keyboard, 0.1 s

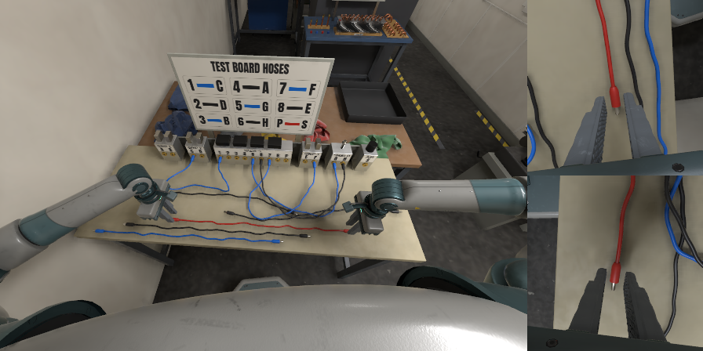R 325 713 244, 0 100 0, 7 0 100, 23. L -356 714 292, 0 100 0, -7 0 -100, 23. Base. Head -5 56. Camera 764, 0 83 56, 100 0 0

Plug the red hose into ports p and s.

R> f8 L> f8
